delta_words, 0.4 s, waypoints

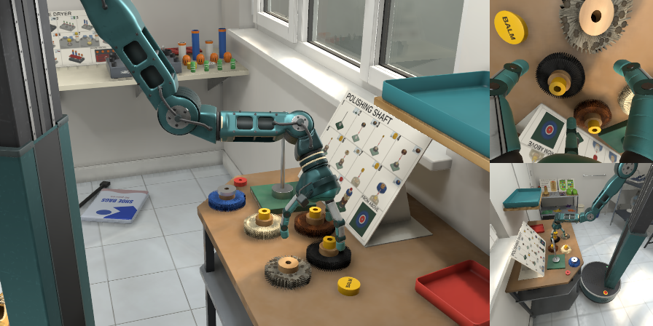R 167 673 1141, 5 100 -1, -54 3 84, 134, tips 0 -76 153, 65 38 153, -65 38 153. Base. Camera 749, 0 40 91, 100 0 0

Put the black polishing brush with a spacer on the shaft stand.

R left 11 up 2 away 1 tipaway 1 cw 8 tipright 1 open 1t500500500i501500500m499500500 B500500500
